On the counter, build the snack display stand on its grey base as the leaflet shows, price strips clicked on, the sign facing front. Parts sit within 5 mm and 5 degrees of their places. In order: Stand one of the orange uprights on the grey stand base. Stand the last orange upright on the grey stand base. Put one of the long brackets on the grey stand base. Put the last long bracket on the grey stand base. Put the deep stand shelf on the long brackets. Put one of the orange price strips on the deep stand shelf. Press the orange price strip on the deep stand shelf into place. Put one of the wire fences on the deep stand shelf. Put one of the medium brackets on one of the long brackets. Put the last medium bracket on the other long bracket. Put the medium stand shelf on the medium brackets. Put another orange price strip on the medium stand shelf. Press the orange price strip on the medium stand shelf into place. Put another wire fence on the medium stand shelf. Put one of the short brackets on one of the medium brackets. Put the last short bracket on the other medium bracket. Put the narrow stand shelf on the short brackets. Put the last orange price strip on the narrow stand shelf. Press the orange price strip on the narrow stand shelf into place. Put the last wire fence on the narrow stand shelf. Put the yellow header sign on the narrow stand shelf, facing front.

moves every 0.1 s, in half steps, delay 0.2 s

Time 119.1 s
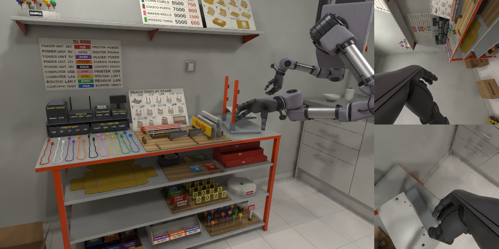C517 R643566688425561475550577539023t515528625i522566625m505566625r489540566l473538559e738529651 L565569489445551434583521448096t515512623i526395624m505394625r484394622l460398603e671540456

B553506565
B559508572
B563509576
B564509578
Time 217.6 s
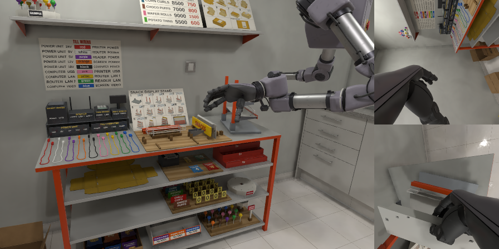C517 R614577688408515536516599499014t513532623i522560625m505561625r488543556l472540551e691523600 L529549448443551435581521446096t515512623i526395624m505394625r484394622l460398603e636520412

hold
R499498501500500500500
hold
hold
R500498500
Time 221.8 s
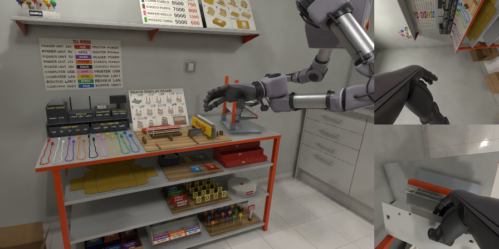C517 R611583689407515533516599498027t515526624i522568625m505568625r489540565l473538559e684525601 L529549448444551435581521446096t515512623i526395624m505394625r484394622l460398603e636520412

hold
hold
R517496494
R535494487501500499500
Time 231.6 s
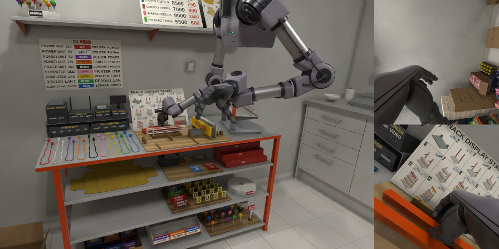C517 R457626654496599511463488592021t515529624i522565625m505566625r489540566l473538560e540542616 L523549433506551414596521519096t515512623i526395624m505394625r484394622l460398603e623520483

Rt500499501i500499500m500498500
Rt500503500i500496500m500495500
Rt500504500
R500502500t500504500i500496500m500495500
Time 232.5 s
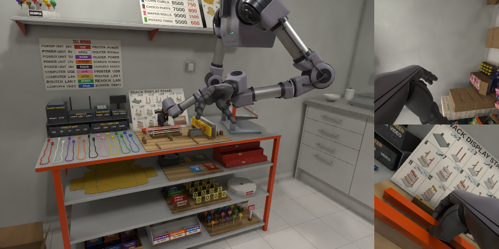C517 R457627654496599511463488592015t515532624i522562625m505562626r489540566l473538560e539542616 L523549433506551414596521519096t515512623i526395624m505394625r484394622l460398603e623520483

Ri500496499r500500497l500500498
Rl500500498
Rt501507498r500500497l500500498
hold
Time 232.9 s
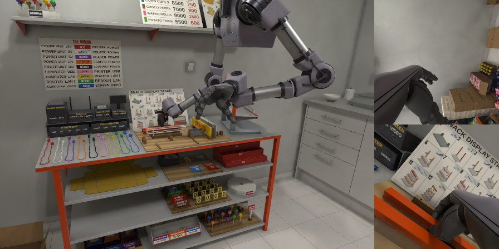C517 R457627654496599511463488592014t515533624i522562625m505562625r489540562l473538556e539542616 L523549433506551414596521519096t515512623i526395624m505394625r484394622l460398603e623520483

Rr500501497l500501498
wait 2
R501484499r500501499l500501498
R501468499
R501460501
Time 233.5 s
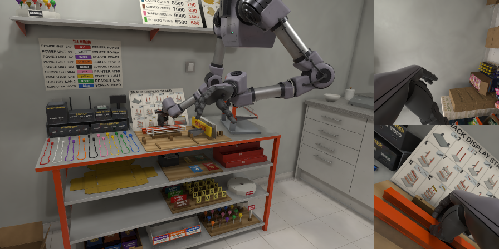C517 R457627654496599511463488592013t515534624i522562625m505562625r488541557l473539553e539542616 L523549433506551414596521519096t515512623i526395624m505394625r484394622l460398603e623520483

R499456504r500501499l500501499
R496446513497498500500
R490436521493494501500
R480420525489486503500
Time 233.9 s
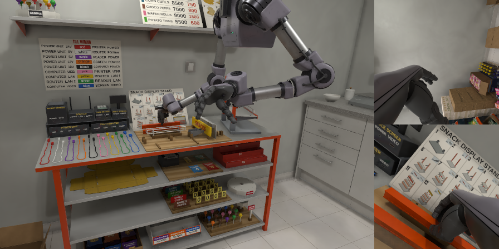C517 R457619654495599511463488592013t515534624i522562625m505562625r488542556l472540551e544543618 L523549433506551414596521519096t515512623i526395624m505394625r484394622l460398603e623520483

R470408518484478504500
R463402503483470506500
R460406489483466506500
R463414477484466507500
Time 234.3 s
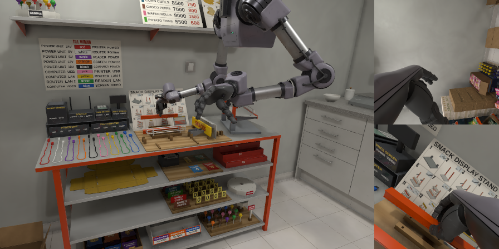C517 R454603658493600503454494589013t515533624i522562625m505562625r488543556l472540550e549540628 L523549433506551414596521519096t515512623i526395624m505394625r484394622l460398603e623520483

R463414472486466506500
R469422466487466507500
R469424460489464508500
R476426456489464508500
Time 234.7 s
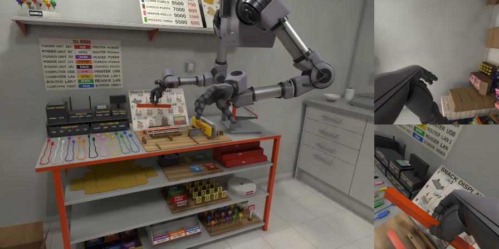C517 R446585653490599490434501575013t515533624i522562625m505562625r488543556l472540550e550536640 L523549433506551414596521519096t515512623i526395624m505394625r484394622l460398603e623520483

R477426452490464510500
R482430450492464508500
R485432448492464508500
R490430445493462510500
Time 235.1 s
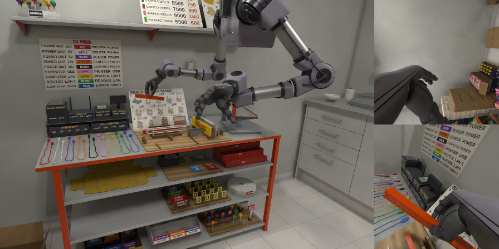C517 R440569643487597480417501555013t515533624i522562625m505562625r488543556l472540550e549531648 L523549433506551414596521519096t515512623i526395624m505394625r484394622l460398603e623520483

R494432443493462510500
R499434442493464510500
R500434441493464510500
R506438441494464511500
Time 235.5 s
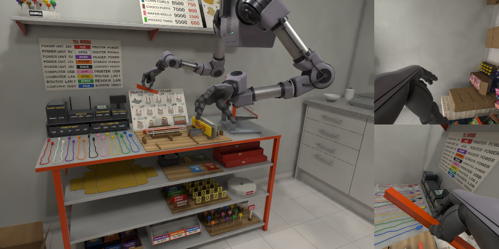C517 R439554631488595472405497531013t515533624i522562625m505562625r488543556l472540550e547526655 L523549433506551414596521519096t515512623i526395624m505394625r484394622l460398603e623520483

R509440441494466511500
R511448449494470508500
R510454456496474507500
R509464466497478506500
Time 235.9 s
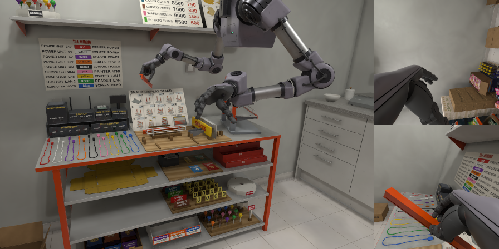C517 R440541618489593466401490506013t515533624i522562625m505562625r488543556l472540550e545522660 L523549433506551414596521519096t515512623i526395624m505394625r484394622l460398603e623520483

R509474472497482506500
R506484483497490503500
hold
hold
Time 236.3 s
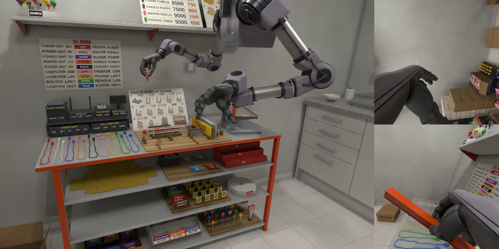C517 R442533610491592462402486490013t515533624i522562625m505562625r488543556l472540550e543518664 L523549433506551414596521519096t515512623i526395624m505394625r484394622l460398603e623520483

hold
B499500499
B495499496
B487497490
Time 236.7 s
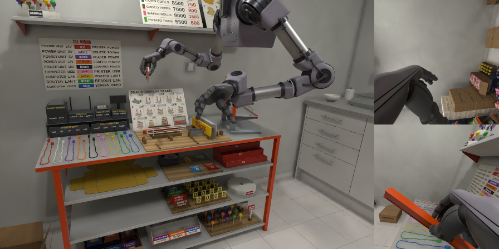C517 R443532610491592461402485488013t515533624i522562625m505562625r488543556l472540550e542517665 L523549433506551414596521519096t515512623i526395624m505394625r484394622l460398603e623520483

B477494483
B468491476
B459489469
B451487464
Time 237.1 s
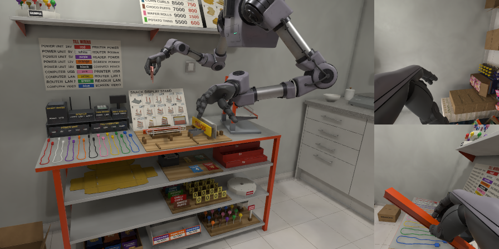C517 R451532616490592462401485492013t515533624i522562625m505562625r488543556l472540550e550517667 L525549437503551414596521516096t515512623i526395624m505394625r484394622l460398603e626520484

B444486458
B439485454
B435484451
B431483448
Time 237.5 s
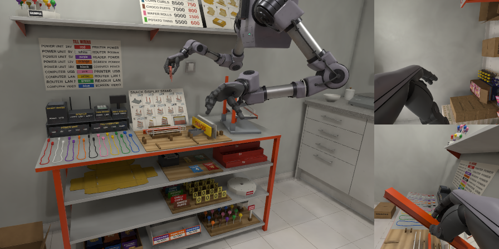C517 R480533636486592463401486503013t515533624i522562625m505562625r488543556l472540550e581517676 L533549450494551414598521506096t515512623i526395624m505394625r484394622l460398603e638520486

B431484448
B431484448
B433484449
B434484450
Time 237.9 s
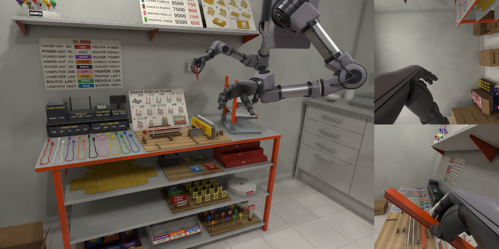C517 R522532658480592465403486518013t515533624i522562625m505562625r488543556l472540550e627517682 L547549466481551416597521491096t515512623i526395624m505394625r484394622l460398603e655520485

B439485455
B445486459
B452488463
B459490468
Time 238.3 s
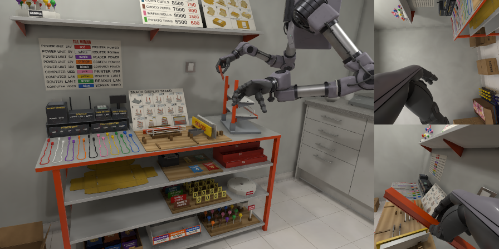C517 R564533673475592469406485531013t515533624i522562625m505562625r488543556l472540550e673517681 L562549479469551420595521477096t515512623i526395624m505394625r484394622l460398603e672520483

B467492475
B476494483
B486496490
hold
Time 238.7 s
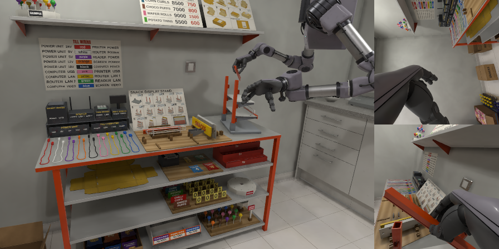C517 R590533679473592471409485539013t515533624i522562625m505562625r488543556l472540550e702517677 L571549486463551423593521469096t515512623i526395624m505394625r484394622l460398603e682520480

hold
hold
hold
hold
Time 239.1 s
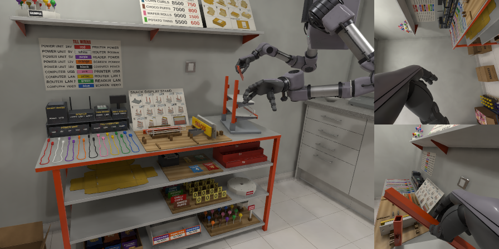C517 R593532679472592471410485540013t515533624i522562625m505562625r488543556l472540550e707517676 L572549487462551423592521468096t515512623i526395624m505394625r484394622l460398603e685520479

hold
R507512501503494497500
R516526501507488496500
R525546506513480496500
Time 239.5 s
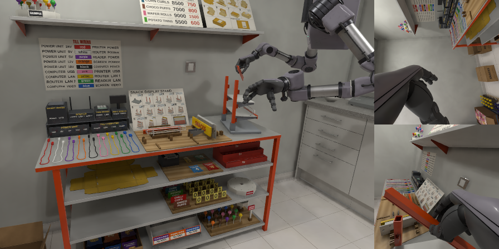C517 R593533679473592471409485540013t515533624i522562625m505562625r488543556l472540550e707517676 L572549486462551423592521468096t515512623i526395624m505394625r484394622l460398603e684520479

R531562509516476496500
R535578516518474496500
R540590520523470497500
R544592524524470499500
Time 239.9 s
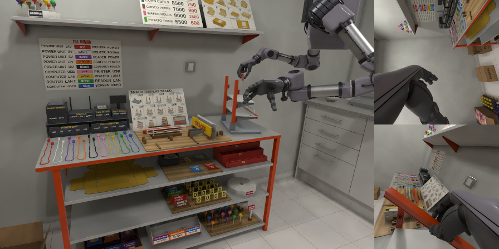C517 R599544681480595477404486525013t515533624i522562625m505562625r488543556l472540550e712514677 L573549487462551423592521468096t515512623i526395624m505394625r484394622l460398603e685520479

R545588526523472497500
R542578526521476496500
R540564523520480497500
R532550518516484496500
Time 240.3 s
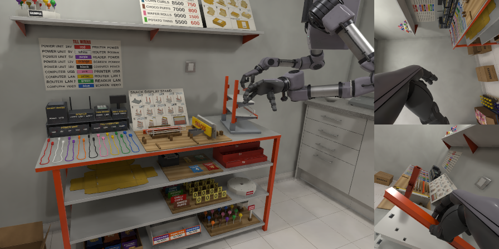C517 R608563687485598489401485502013t515533624i522562625m505562625r488543556l472540550e718513675 L573549487462551423592521468096t515512623i526395624m505394625r484394622l460398603e685520479

R524536513510488496500
R511518506506492497500
hold
hold
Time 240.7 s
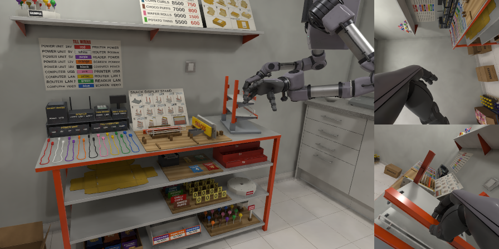C517 R614572690488599497401488490013t515533624i522562625m505562625r488543556l472540550e721513673 L572549487462551423592521468096t515512623i526395624m505394625r484394622l460398603e685520479

hold
hold
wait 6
R497500500
hold
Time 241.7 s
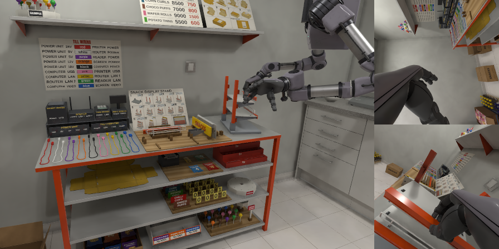C517 R615572690488599498401488489013t515533624i522562625m505562625r488543556l472540550e721513673 L573549487462551423592521468096t515512623i526395624m505394625r484394622l460398603e685520479

hold
hold
R496510501
R494520500
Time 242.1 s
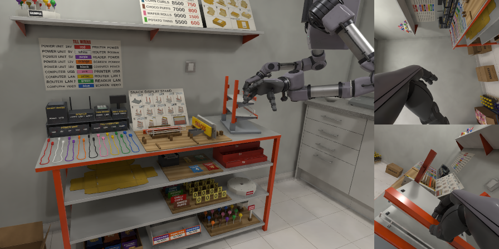C517 R614572690488599498401488489013t515533624i522562625m505562625r488543556l472540550e720513673 L573549487462551423592521468096t515512623i526395624m505394625r484394622l460398603e685520479

R492520497
R493518499
R496514501
R497514500501500501500
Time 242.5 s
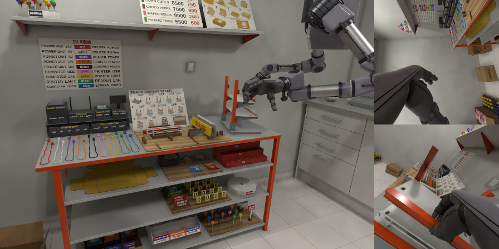C517 R613576690488599498401488489013t515533624i522562625m505562625r488543556l472540550e718517670 L573549486462551423592521468096t515512623i526395624m505394625r484394622l460398603e685520479

hold
hold
hold
hold
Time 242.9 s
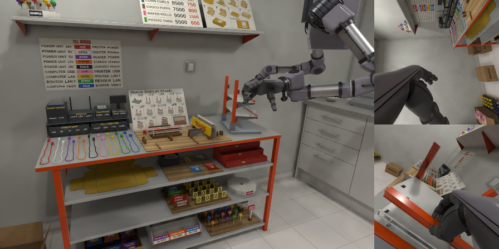C517 R613578690488599498401487489013t515533624i522561625m505561625r488543556l472540550e717520667 L573549487462551423592521468096t515512623i526395624m505394625r484394622l460398603e685520479

hold
Rt500503499i500498499m500498499
Rt501500500i500499500m500499500
Rt500499500i500501500m500501500
hold
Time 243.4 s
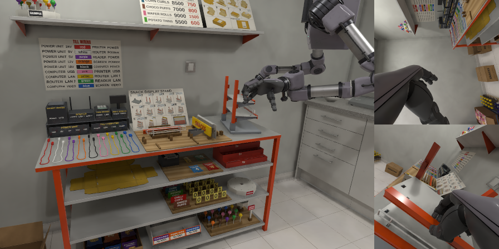C517 R613578690488599498401488489014t515532624i522561625m505561625r488543556l472540550e717520667 L573549487462551423592521468096t515512623i526395624m505394625r484394622l460398603e685520479

Rt500499500i500502500m500502500
R500502500i500502500m500502500
Rt500498500i500502500m500503500
Ri500502500m500503500r500500501l500500501
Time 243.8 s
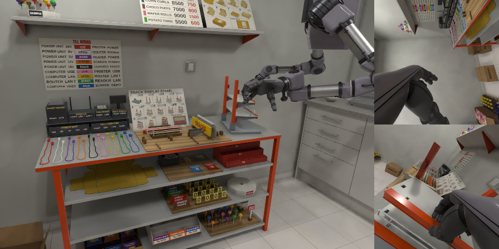C517 R613578690488599498401487489017t515531624i522563625m505563625r488543556l472540550e717520667 L573549487462551423592521468096t515512623i526395624m505394625r484394622l460398603e685520479

hold
R500500500i500502500m500502500
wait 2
Rm500499500
Ri500499500
hold
R499496499500502494500
R494488497501502484500
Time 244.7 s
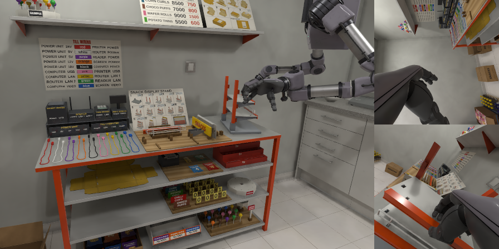C517 R613578690488599498401487489022t515529624i522565625m505566625r488543557l472540551e717520667 L572549487462551423592521468096t515512623i526395624m505394625r484394622l460398603e685520479

R493486496503502483500t500503500i500498500m500498500r500497509l501497508
R496492499t500504500i500497500m500496500
Rt500504500i500496500
Rt500504500i500496500m500496500
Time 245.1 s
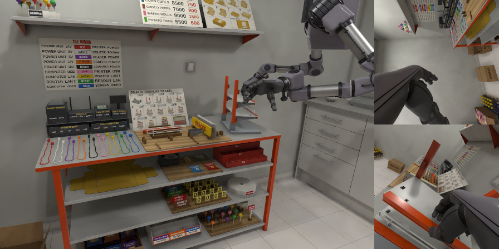C517 R612576690496600500401496490019t515530624i522564625m505564625r489540562l473538556e714522666 L572549487462551423592521468096t515512623i526395624m505394625r484394622l460398603e685520479

Rt500504500i500496500m500496500
Ri500496500m500496500
Rt501508498i500497499m500497499
Rt500501500i500500501m500500501
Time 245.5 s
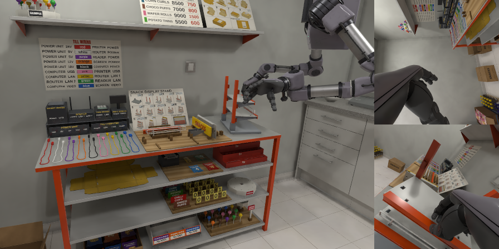C517 R612576690496600500401496490009t515535624i522559625m505559625r489540566l473537559e713523666 L572549487462551423592521468096t515512623i526395624m505394625r484394622l460398603e685520479

Rt500503499i500499500m500499500
Rt501510496i500494498m500494498r500501498l500501498
R500504500t500498501i500499500m500499500r500500501l500500501
R500514500r500500501l500500501
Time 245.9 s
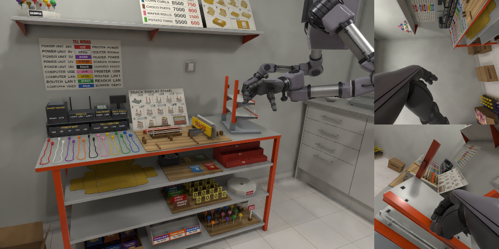C517 R612576690496600500401496490003t515540623i521557625m505557625r489540566l473537559e713523666 L572549487462551423592521468096t515512623i526395624m505394625r484394622l460398603e685520479

R500522500
R501526499t499496501
R503530497
R503526497t498497501
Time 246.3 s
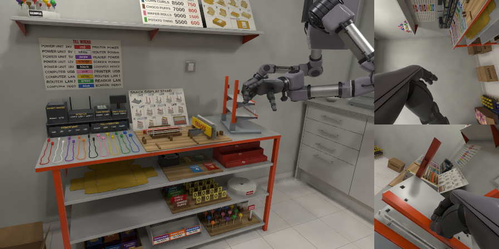C517 R612578690496600500401496490003t516539624i521557625m505556625r489540566l473538560e713524665 L573549487462551423592521468096t515512623i526395624m505394625r484394622l460398603e685520479

Rt498496501
hold
hold
R503510497t498496502
R503498497t497496502
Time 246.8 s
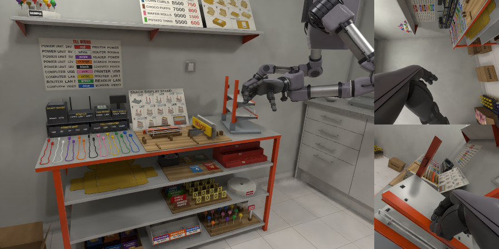C517 R612578690496600500401497490004t516538624i521557625m505557625r489540566l473538560e712525664 L573549487462552423592521468096t515512623i526395624m505394625r484394622l460398603e685520479

R503488497
R504482499t498495501
R503484500
Rt501501499
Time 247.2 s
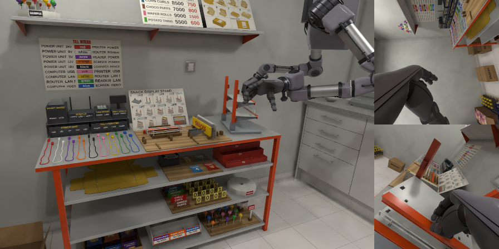C517 R612576690497600500401497490006t514536625i521557625m505557625r489540566l473538560e713524666 L572549486462551423592521468096t515512623i526395624m505394625r484394622l460398603e685520479

Rt502503499
hold
hold
R499482501500502500500
R499466501500506500500
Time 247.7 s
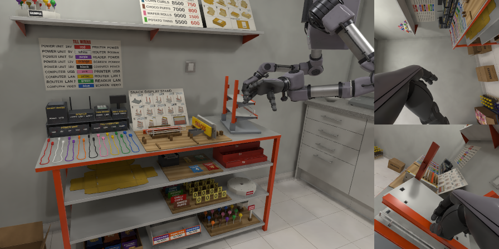C517 R612575690496600500401496490005t515536624i521557625m505557625r489540566l473538560e714522667 L573549487462551423592521468096t515512623i526395624m505394625r484394622l460398603e685520479

R494466508500516500500
R491482514497526500500
R490492518497532500500
R494492523497536500500t500498500i500502500m500502500
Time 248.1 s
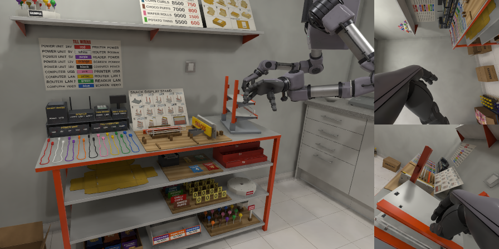C517 R611569691496600500400496498005t515537624i521557625m505557625r489540566l473538560e715519669 L573549487462551423592521468096t515512623i526395624m505394625r484394622l460398603e685520479

R497490525496538501500t500496500i500505500m500505500
R500488528496536501500t500496500
R503486528496532501500
R504484524497528503500
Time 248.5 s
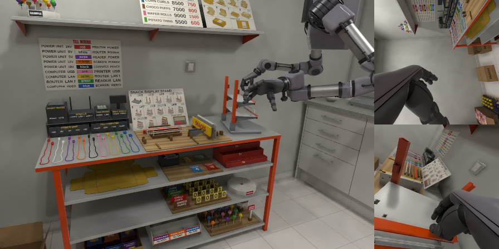C517 R610567696495600497403496524011t515534624i522560625m505560625r489540566l473538560e714522667 L573549487462551423592521468096t515512623i526395624m505394625r484394622l460398603e685520479

R504482521497522503500
R503484517499516501500
R501492510499508501500
hold
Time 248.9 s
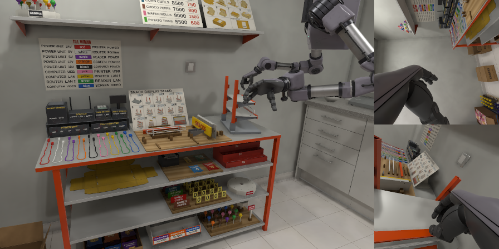C517 R611564701493600496409496542014t515533624i522562625m505561625r489540566l473538560e715520669 L573549486462551423592521468096t515512623i526395624m505394625r484394622l460398603e685520479

hold
R500500500
B501500500
B502503500
B505507499
